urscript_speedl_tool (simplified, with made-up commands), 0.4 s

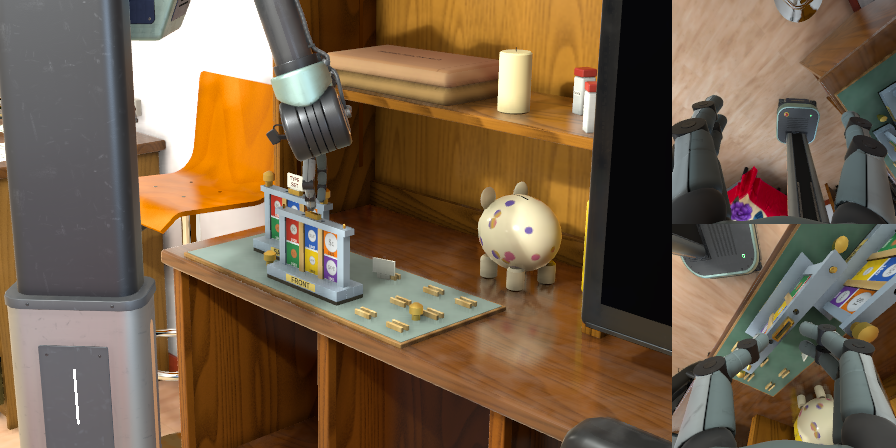R -43 555 1998, 2 100 4, 13 -4 99, 33, tips 0 -26 145, 12 25 147, -12 25 147. L -498 457 2286, 0 100 0, 100 0 -7, 126, tips 0 75 145, 12 -74 147, -12 -74 147. Base. Camera 741, 0 29 96, 100 0 0

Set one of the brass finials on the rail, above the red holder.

right: speedl(in_tool([0.020, 0.069, 0.005, -0.04, 0.02, -1.24]), a=5)
right: rq_move(188)
right: set_thumb([0.000, 0.000, 0.000])
right: set_index([0.000, 0.000, 0.000])
right: set_middle([0.000, 0.000, 0.000])
left: speedl(in_tool([-0.001, 0.000, -0.001, 0.00, 0.00, 0.00]), a=5)
left: rq_move(0)
left: set_thumb([0.000, 0.000, 0.000])
left: set_index([0.000, 0.000, 0.000])
left: set_middle([0.000, 0.000, 0.000])
set_base([0.000, 0.000, 0.000])
